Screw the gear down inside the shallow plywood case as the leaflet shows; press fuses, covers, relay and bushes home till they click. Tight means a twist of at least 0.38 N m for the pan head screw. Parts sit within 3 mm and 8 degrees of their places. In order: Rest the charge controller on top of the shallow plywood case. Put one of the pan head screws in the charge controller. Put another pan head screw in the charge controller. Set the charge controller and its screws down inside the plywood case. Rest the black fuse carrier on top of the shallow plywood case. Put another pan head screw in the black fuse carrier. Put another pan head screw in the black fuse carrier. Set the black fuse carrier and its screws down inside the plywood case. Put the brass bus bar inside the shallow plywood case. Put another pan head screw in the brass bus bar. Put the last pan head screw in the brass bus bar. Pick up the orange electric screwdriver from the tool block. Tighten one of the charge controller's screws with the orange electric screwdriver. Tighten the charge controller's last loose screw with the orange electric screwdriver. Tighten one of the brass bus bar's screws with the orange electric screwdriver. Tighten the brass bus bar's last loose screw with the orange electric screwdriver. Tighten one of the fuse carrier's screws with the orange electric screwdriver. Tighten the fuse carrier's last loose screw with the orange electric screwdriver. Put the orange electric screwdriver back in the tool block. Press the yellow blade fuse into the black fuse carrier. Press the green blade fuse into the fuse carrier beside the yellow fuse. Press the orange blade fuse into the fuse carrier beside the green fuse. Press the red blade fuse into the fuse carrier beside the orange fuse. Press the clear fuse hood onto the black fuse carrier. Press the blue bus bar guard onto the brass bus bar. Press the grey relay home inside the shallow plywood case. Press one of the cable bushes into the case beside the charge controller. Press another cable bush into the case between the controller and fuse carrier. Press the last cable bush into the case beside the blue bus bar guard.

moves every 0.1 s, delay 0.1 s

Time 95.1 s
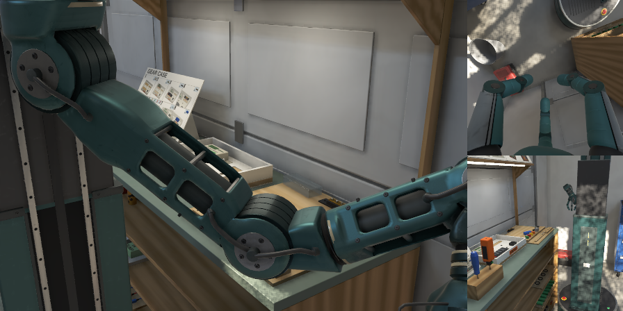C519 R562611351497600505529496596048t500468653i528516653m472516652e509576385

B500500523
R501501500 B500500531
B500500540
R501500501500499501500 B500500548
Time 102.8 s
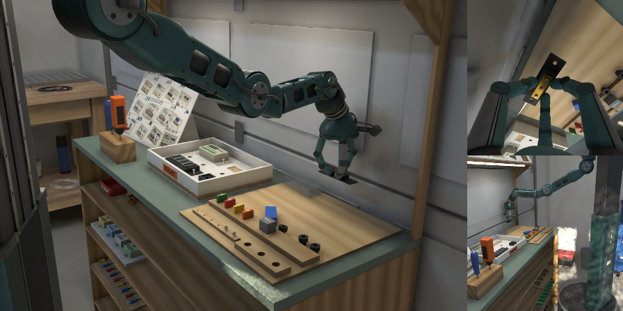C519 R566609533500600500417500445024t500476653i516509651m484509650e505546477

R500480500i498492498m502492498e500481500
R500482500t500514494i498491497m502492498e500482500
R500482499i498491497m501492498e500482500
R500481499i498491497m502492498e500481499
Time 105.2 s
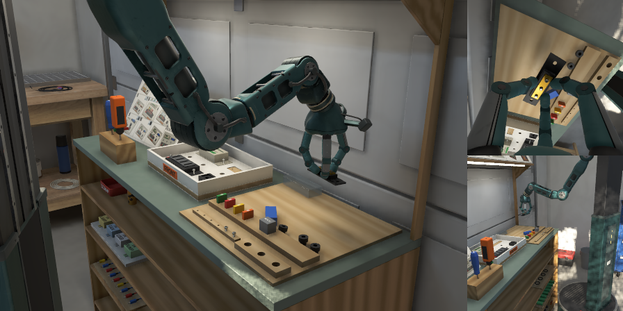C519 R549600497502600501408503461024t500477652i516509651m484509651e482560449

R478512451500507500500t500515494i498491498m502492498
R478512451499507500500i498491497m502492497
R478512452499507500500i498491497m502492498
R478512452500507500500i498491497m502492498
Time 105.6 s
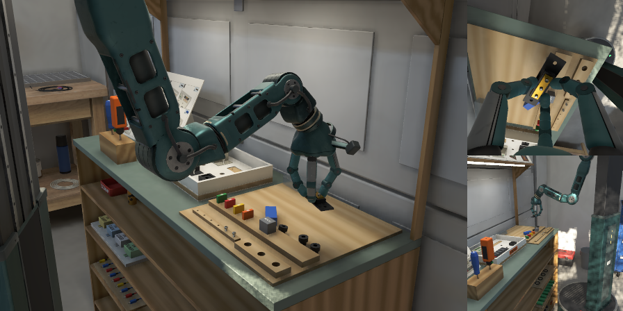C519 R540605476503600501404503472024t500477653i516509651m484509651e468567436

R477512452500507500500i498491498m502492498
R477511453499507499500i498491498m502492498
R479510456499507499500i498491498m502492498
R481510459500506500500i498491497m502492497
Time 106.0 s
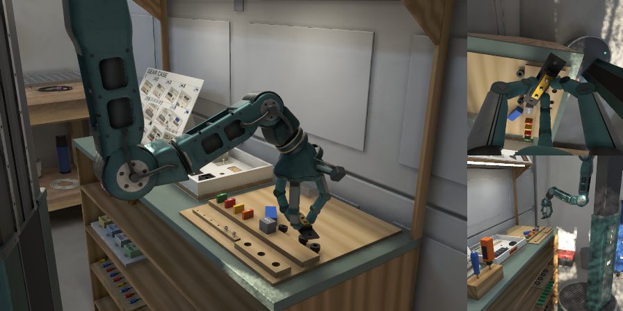C519 R530610456504600501402504482024t500477652i516509651m483510651e452569425

R485508467500505500500i498491497m502492497
R489506476499504500500i498491497m502492497
R493504486i498491497m502492498
Ri498491497m502492498
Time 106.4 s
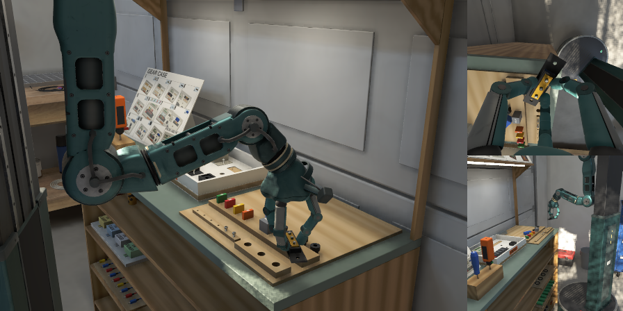C519 R525613445504600501401504487024t500477653i516509651m484509650e443568422

Ri498491497m502492498
Ri498491498m502492498
Ri498491498m502492498
Ri498491498m502492498 B500500498
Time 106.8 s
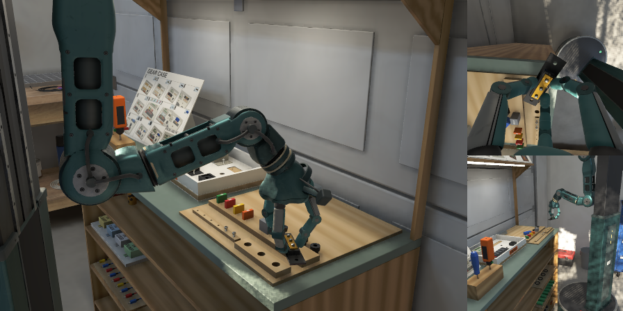C519 R525613445504600500401504487024t500477652i516509651m483510650e443568422

Ri498491498m502492498 B500500491
Ri498491498m502492498 B500500481
Ri498491498m502492498 B500500471
R500499499i498491497m502492498 B500500462
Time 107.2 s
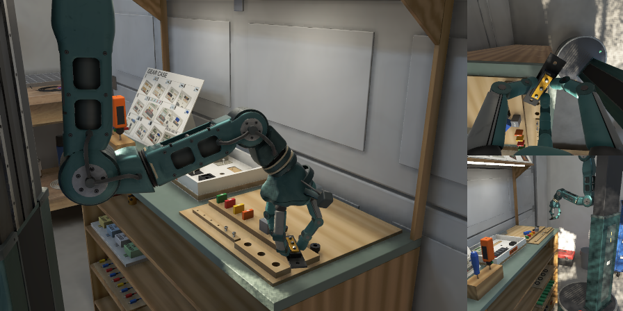C519 R526613440504600500400504492024t500477652i516509651m483510650e443568421

Ri498491497m502492498 B500500454
R500500499i498491497m502492498 B500500446
Ri498491498m502492498 B500500439
R500500499i498491498m502492498 B500500433
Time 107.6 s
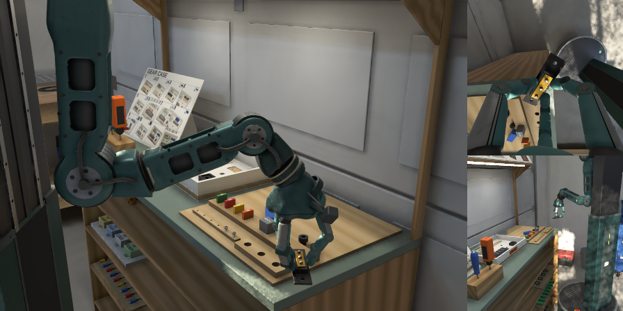C519 R527613425504600499400504508024t500477653i516509651m483510651e443568420

Ri498491498m502492498 B500500428
Ri498491498m502492498 B500500424
R500500500500501500500i498491498m502492498 B500500422
Ri498491498m502492498 B500500419
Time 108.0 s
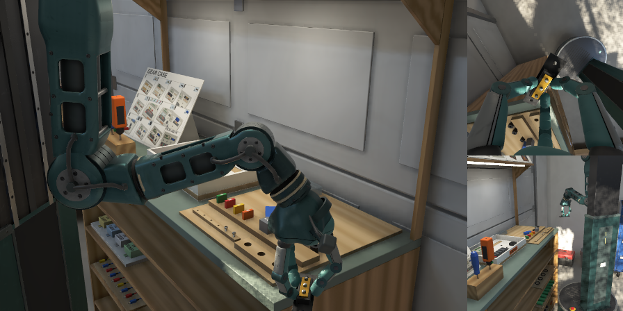C519 R525613403504600498405504531024t500477653i516509651m483510651e442568418

Ri498491497m502492498 B500500418
Ri498491497m502492498 B500500418
Ri498491497m502492498 B500500419
Ri498491498m502492498 B500500422
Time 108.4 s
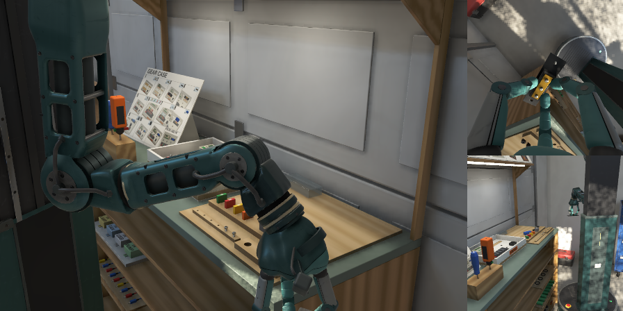C519 R518613381503600498415504553024t500477653i516509651m483510651e441568415

Ri498491498m502492498 B500500426
Ri498491498m502492498 B500500431
Ri498491497m502492497 B500500436
Ri498491497m502492497 B500500443
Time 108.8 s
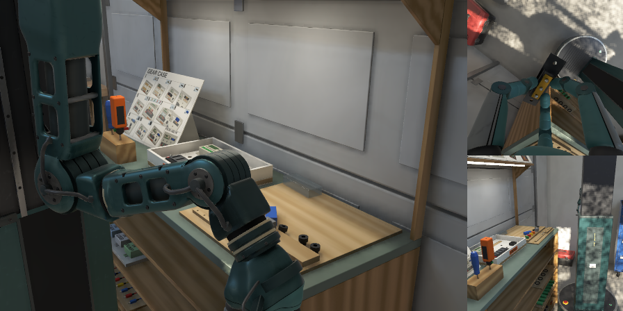C519 R507613364503600497429504570024t500477653i516509651m484510651e439568414

Ri498491497m502492498 B500500450
Ri498491497m501492498 B500500458
Ri498491497m501492498 B500500467
Ri498491498m502492498 B500500476
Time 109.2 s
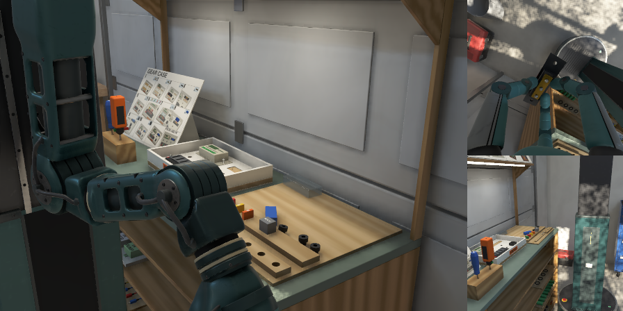C519 R499613355502600497438504579024t500477653i516509651m483510650e438568413

R501499501i498491498m502492498 B500500486
R501499501500499500500i498491498m502492498 B499500495
Ri498491497m502492498 B493500499
Ri498491497m502492498 B483500500
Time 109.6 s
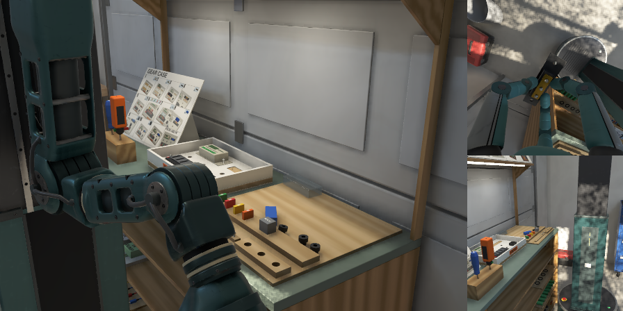C519 R497613354502600497440504580024t500477653i516509651m483510650e437568414

Ri498491497m502492498 B472500501
Ri498491498m502492498 B461500501
Ri498491498m502492498 B452500500
Ri498491498m502492498 B445500500
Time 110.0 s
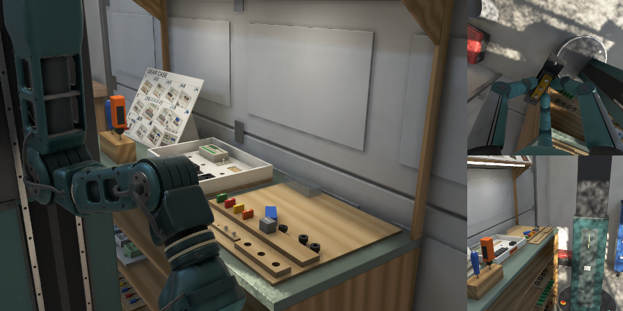C519 R488613367502600497440504580024t500477653i516509651m483510651e428568426

Ri498491498m502492498 B439500500
Ri498491498m502492498 B435500500
Ri498491498m502492498 B433500500
Ri498491498m502492498 B434500500
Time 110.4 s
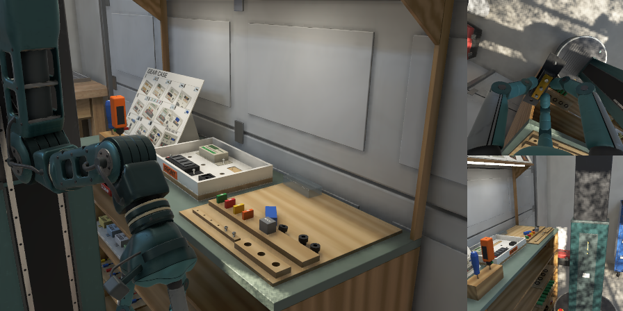C519 R471613389502600497440504580024t500477653i516509651m483510651e411568449

Ri498491497m502492498 B436500500
Ri498491497m502492498 B441500500
Ri498491497m502492498 B447500500
Ri498491498m502492498 B455500500
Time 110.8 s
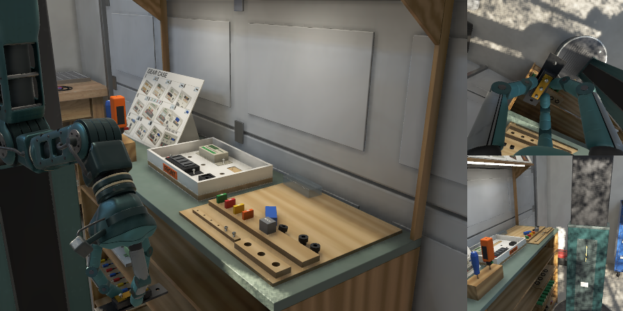C519 R455612410502600496440504580024t500477653i516509651m483510651e396568469

Ri498491498m502492498 B465500500
Ri498491498m502492498 B476500500
Ri498491498m502492498 B487500500
Ri498491497m502492497 B496500502
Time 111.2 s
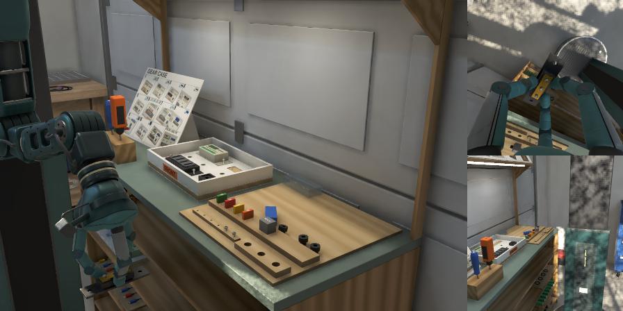C519 R449612420503600496440505580024t500477653i516509651m483510651e389568479

Ri498491497m502492497 B500500506
Ri498491497m502492498 B501500513
Ri498491497m501492498 B501500521
Ri498491497m501492498 B500500529
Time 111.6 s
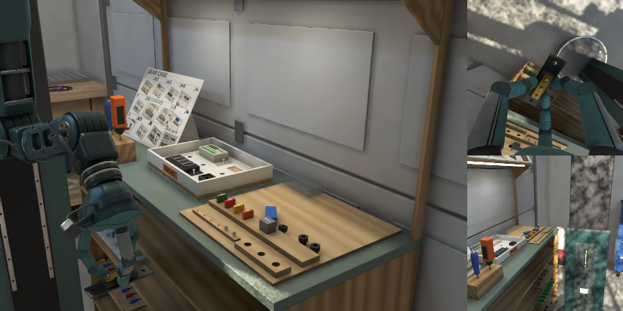C519 R452613421502600497437504577024t500477653i516509651m483510650e389568479

Ri498491498m502492498 B500500535
R500500501i498491498m502492498 B500500541
Ri498491498m502492498 B500500547
Ri498491497m502492498 B500500552
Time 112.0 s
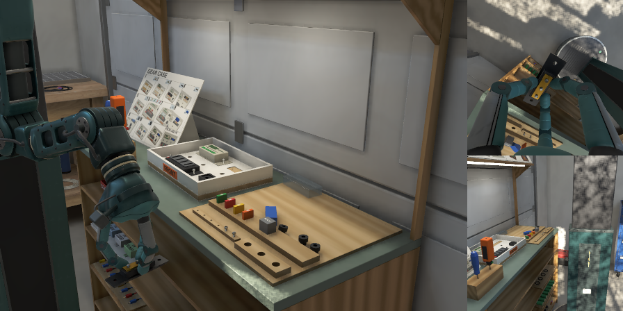C519 R459613430503600497428504569024t500477653i516509651m483510650e390568479

Ri498491497m502492498 B500500558
R500499501i498491497m502492498 B500500563
Ri498491498m502492498 B500500568
Ri498491498m502492498 B500500572
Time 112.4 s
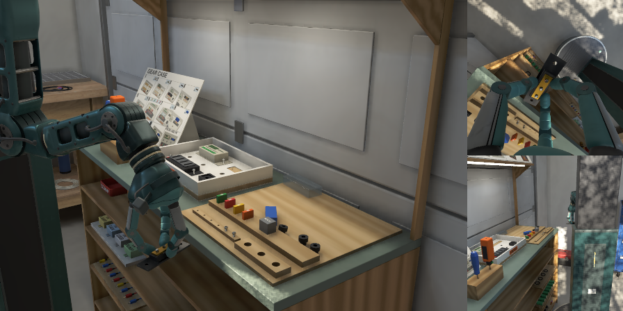C519 R469612445503600498416504555024t500477653i516509651m483510650e392568481

Ri498491498m502492498 B500500575
R501500500i498491498m502492498 B500500578
Ri498491498m502492498 B500500580
Ri498491498m502492498 B500500583
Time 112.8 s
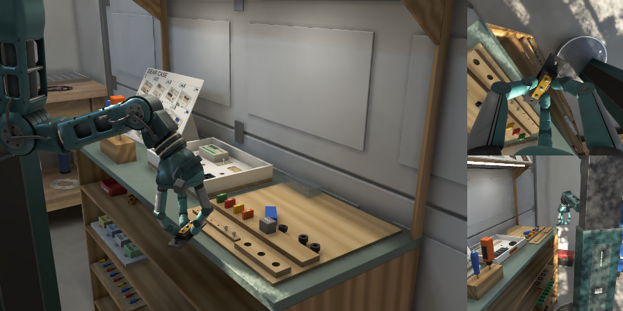C519 R476613466504600498406504534024t500477653i516509651m483510651e394568483

Ri498491498m502492498 B500500584
Ri498491497m502492498 B500500585
Ri498491497m502492498 B500500585
Ri498491497m502492498 B500500585
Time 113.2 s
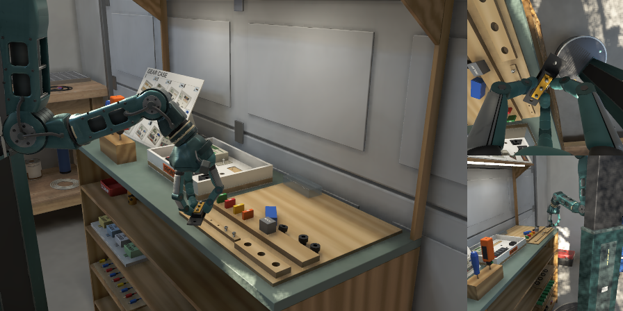C519 R479613490504600499400504509024t500477653i516509651m483510651e395568485

Ri498491498m502492498 B500500584
Ri498491498m502492498 B500500582
Ri498491498m502492498 B500500580
Ri498491498m502492498 B500500577
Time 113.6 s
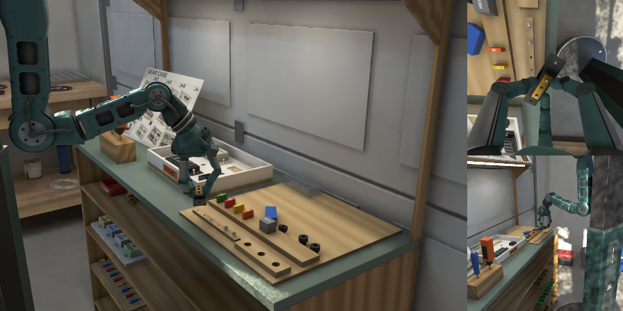C519 R476613513504600500401504484024t500477653i516509651m483510651e395568488

Ri498491498m502492498 B500500574
Ri498491497m502492497 B500500569
Ri498491497m502492498 B500500565
Ri498491497m502492498 B500500560
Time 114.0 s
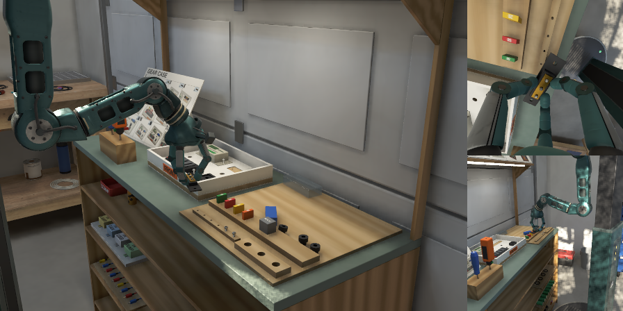C519 R468613532504600501407504464024t500477653i516509651m484509650e395568490

Ri498491497m502492498 B500500554
R500500499i498491498m502492498 B500500549
Ri498491498m502492498 B500500543
Ri498491498m502492498 B500500537
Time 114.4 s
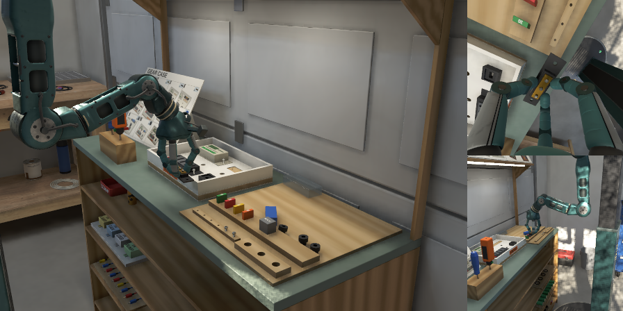C519 R461613544504600502413504450024t500477653i516509651m483510651e394568492

Ri498491498m502492498 B500500530
Ri498491498m502492498 B500500523
Ri498491497m502492497 B500500516
Ri498491497m502492498 B500500509
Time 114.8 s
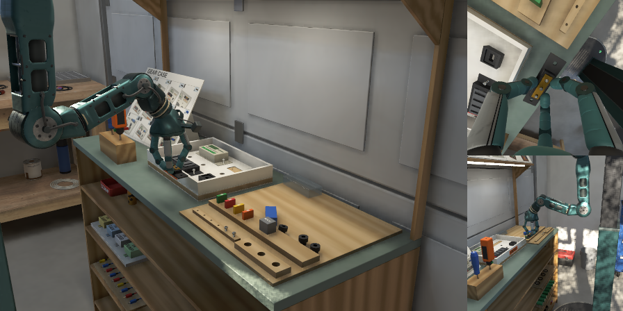C519 R456613549504600502417504444024t500477653i516509651m484510651e394568492

Ri498491497m502492498
Ri498491497m502492498
Ri498491498m502492498
Ri498491498m502492498
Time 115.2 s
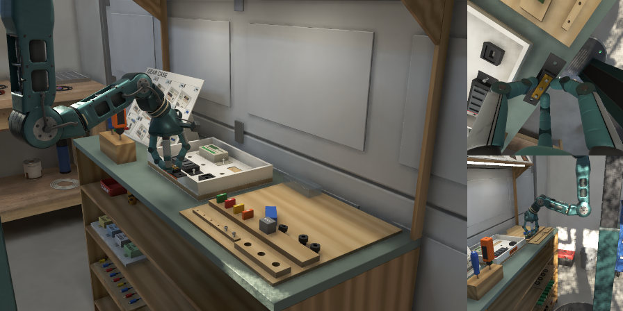C519 R456613550504600502418504443024t500477653i516509651m484510651e394568492

Ri498491498m502492498
Ri498491498m502492498
Ri498491498m502492498
Ri498491497m502492497
Ri498491497m502492498
Ri498491497m502492498
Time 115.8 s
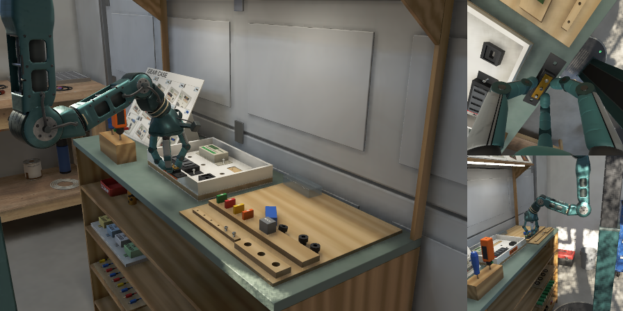C519 R456613550504600502418504443024t500477653i516509651m484509650e394568492

R503500503i498491497m502492498
R511500510i498491498m502492498
R521500519i498491498m502492498
R530501527i498491498m502492498
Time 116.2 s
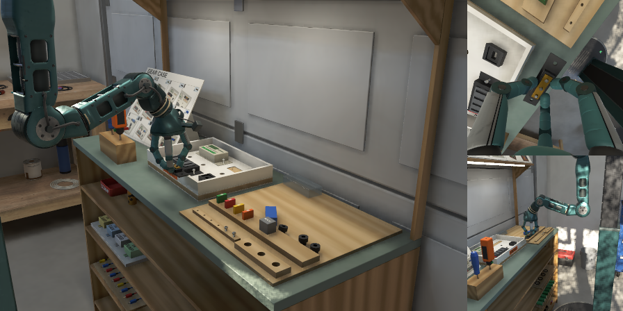C519 R459613553504600502418504443024t500477653i516509651m484510651e399569497

R536502533i498491498m502492498
R539503536i498491498m502492498
R540504537i498491497m502492497
R541506537i498491497m502492498
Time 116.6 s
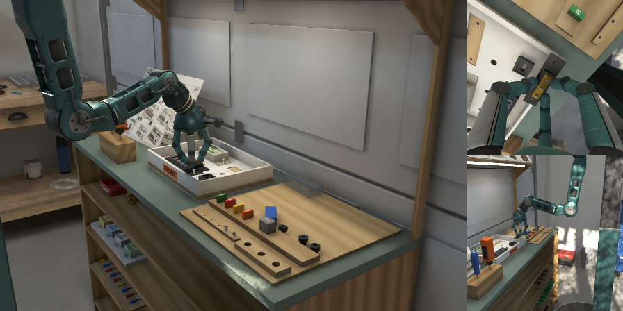C519 R475614567503600502418504443024t500477653i516509651m484510651e414567512

R541507537i498491497m502492498
R540510537i498491497m502492498
R538513535i498491498m502492498
R533517531i498491498m502492498
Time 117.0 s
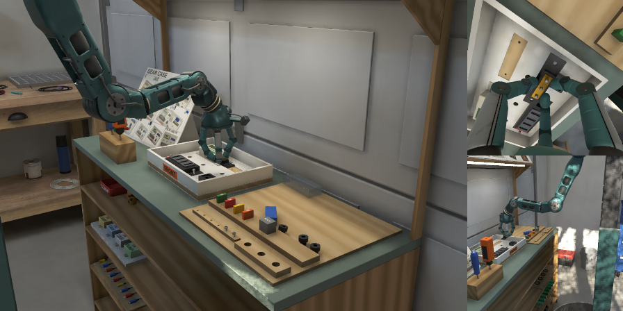C519 R492618583503600501418503443024t500477653i516509651m484510651e431558528

R526519524i498491498m502492498
R516519515i498491498m502492498
R508516508i498491498m502492498
R503510503i498491497m502492497
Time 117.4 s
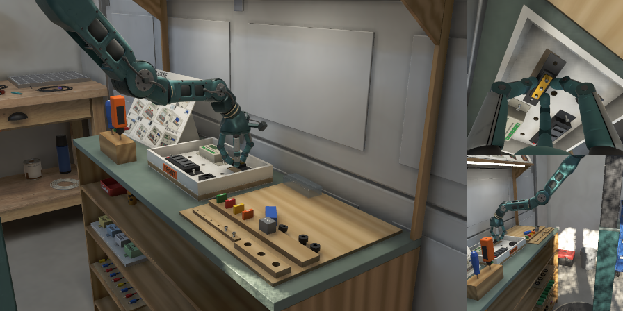C519 R502626592503600501418503444024t500477653i516509651m484510651e441548538

Ri498491497m502492498
Ri498491497m502492498
R499500499i498491497m502492498
Ri498491498m502492498
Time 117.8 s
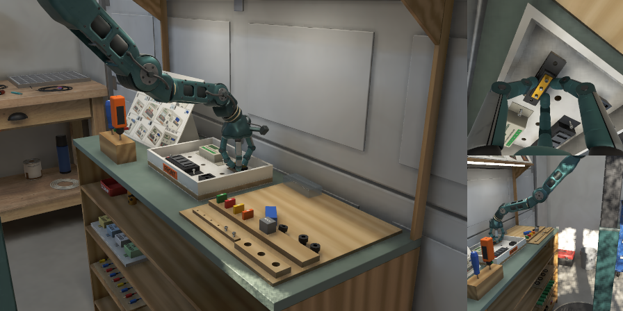C519 R503628592503600502418504443024t500477653i516509651m484510651e442547538

Ri498491498m502492498
R500501500i498491498m502492498
R501505501500502501500i498491498m502492498
R502507501500504502500i498491498m502492498
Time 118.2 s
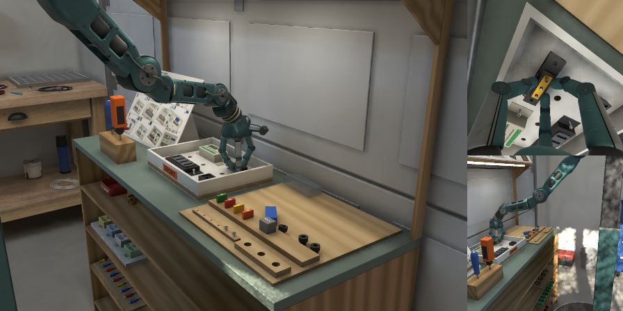C519 R503628592503600502417504444024t500477653i516509651m484510651e442546539

R501507501i498491497m502492497
R500506500i498491497m502492497
Ri498491497m502492498
Ri498491498m502492498
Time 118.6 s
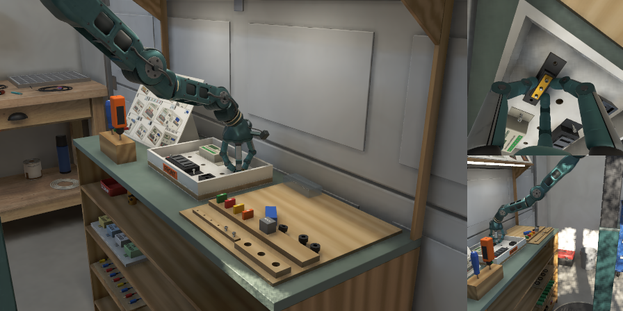C519 R503631593502600502416503446024t500477652i516509651m484510650e445543541

Ri498491498m502492498
R500501500i498491498m502492498
Ri498491498m502492498
Ri498491498m502492498
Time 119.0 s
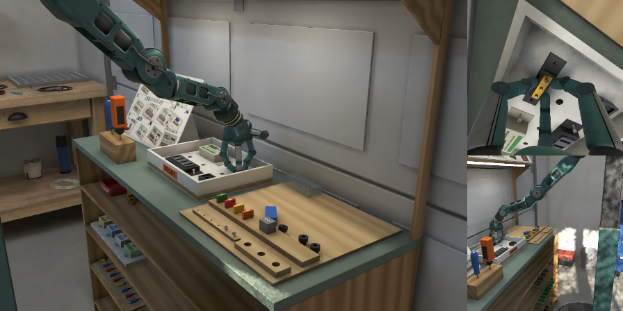C519 R503631593502600502416503446024t500477652i516509651m483510651e445543542

Ri498491498m502492498
R500502501500500502500i498491498m502492498
R499502501500500503500i498491498m502492498
Ri498491498m502492498
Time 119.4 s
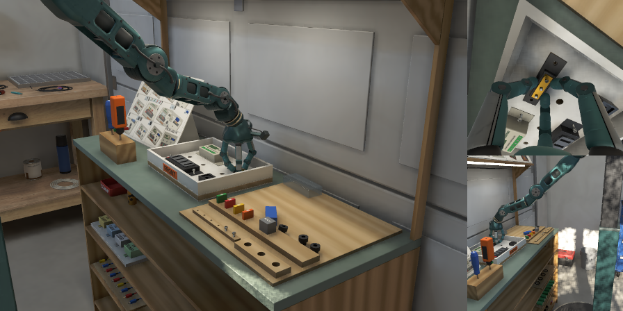C519 R503631593500600502416501446024t500477652i516509651m483510651e447541543

Ri498491498m502492498
R499502501i498491497m502491497
R500502501i498491497m502491497
Ri498491497m502492497
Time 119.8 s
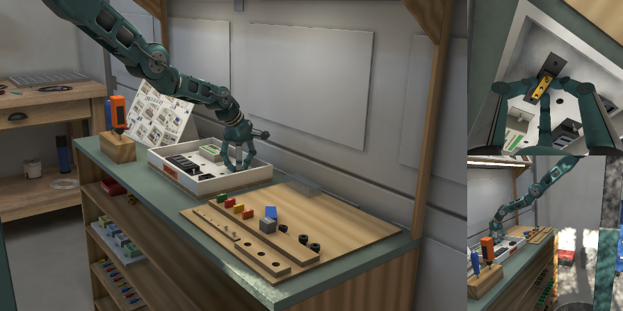C519 R503631593500600502416501446024t500477652i516509651m484510651e447540543

R500502500i498491498m502492498
Ri498491498m502492498
Ri498491498m502492498
Ri498491498m502491498
Ri498491498m502491498
Ri498491498m502491498
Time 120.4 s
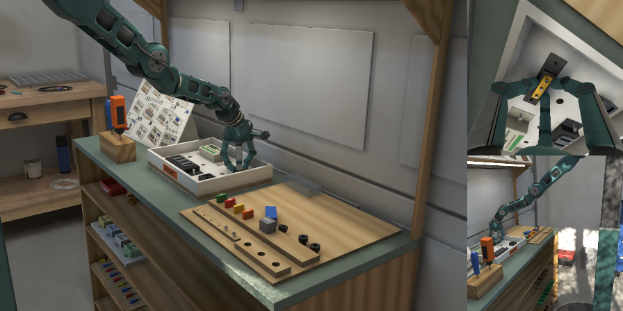C519 R503631593500600502416501446024t500477652i516509651m483510651e447540543

R499502501i498491498m502491498
R498503501i498491498m502491498
Ri498491498m502491498
Ri498491498m502491497
R499503501i498491498m502491497
R500503502i498491498m502491497
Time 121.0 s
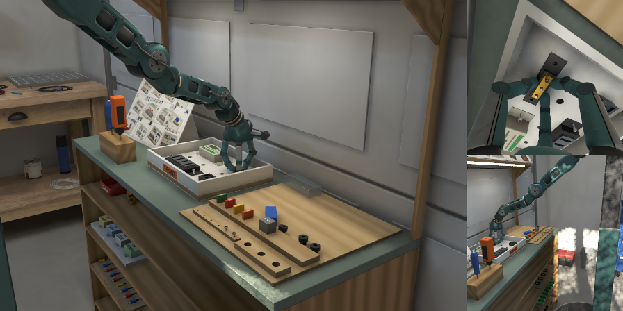C519 R503631593500600502416501446024t500477652i516509651m484509651e447540543

R500503501i498491498m502491498
R499503500i498491498m502491498
Ri498491498m502491498
Ri498491498m502491498
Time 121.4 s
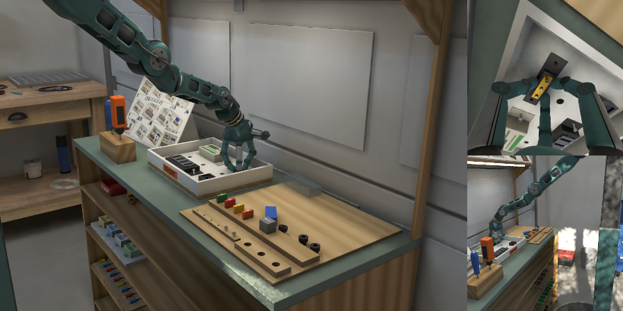C519 R503631593500600502416501446024t500477652i516509651m484510651e447540543

Ri498491498m502491497
Ri498491498m502491497
Ri498491498m502491497
R499503501i498491498m502491498
R498503501i498491498m502491498
R497503501i498491498m502491498
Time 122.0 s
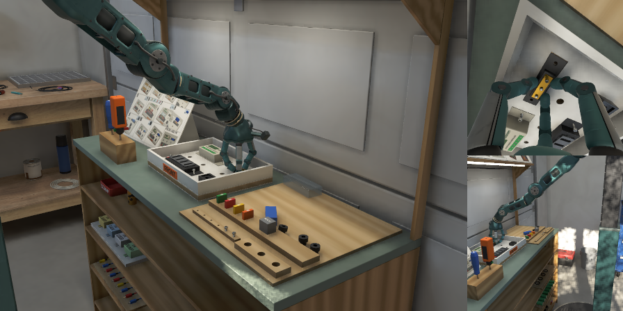C519 R503631593500600502416501446024t500477652i516509651m484510651e447540544

Ri498491498m502491498
R499503501i498491498m502491498
R500503502i498491498m502491497
R499503501i498491498m502491497
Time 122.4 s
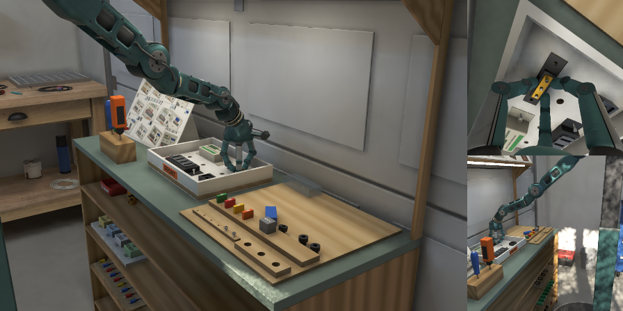C519 R503631593500600502416501447024t500477652i516509651m484509651e448538544

R499503500501500500500i498491498m502491497
Ri498491498m502491498
Ri498492498m502491498
Ri498492498m502491498
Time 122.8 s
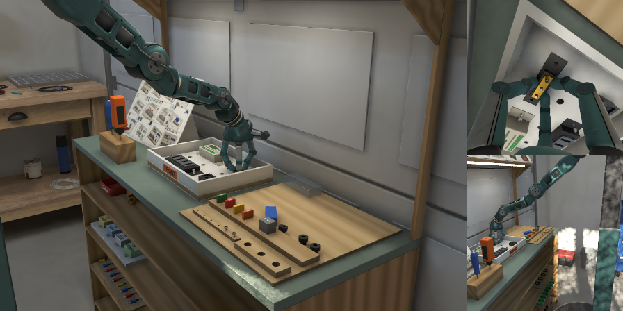C519 R503631593501600503416502446024t500477652i516509651m484509651e446541543

Ri498492498m502491497
R499502500i498492498m502491497
R499500500i498492498m502491497
R499498500i498492498m502491498
R499496500i498492498m502491498
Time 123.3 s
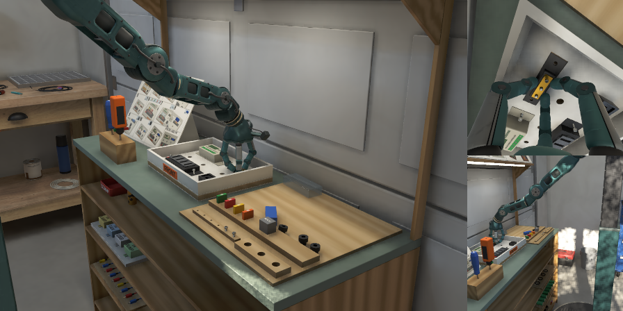C519 R503631593500600503416502446024t500477652i516509651m484509651e445543542

R499494500i498492498m502491498
R500494501i498492498m502491497
R500495501i498492498m502491497
Ri498492498m502491497
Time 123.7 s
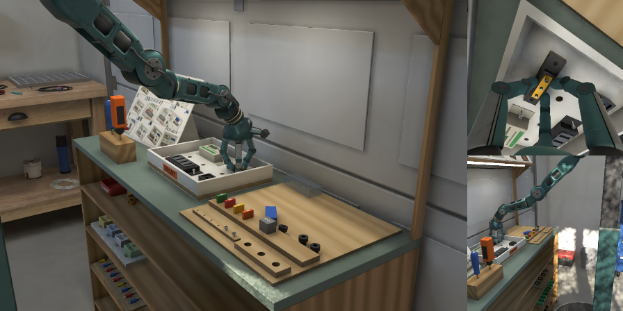C519 R503629593500600503416502446024t500477653i516509651m484509651e444544541

R500499499i498492498m502491498
Ri498492498m502491498
Ri498492498m502491498
R500500500i498492497m502491497
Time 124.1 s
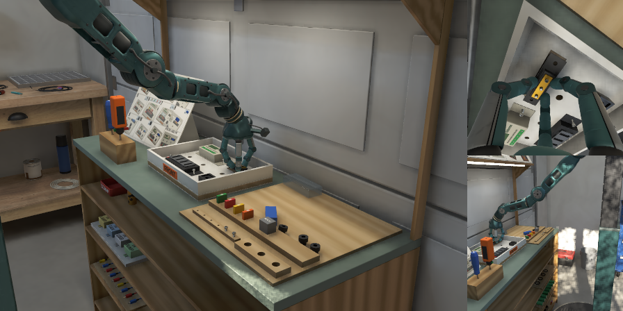C519 R503628593500600503416501446024t500477653i516509651m484509651e444545540

Ri498492497m502491497
R501503500i498492498m502491498
R501506500i498492498m502491497
R500507499499501500500i498492498m502491497
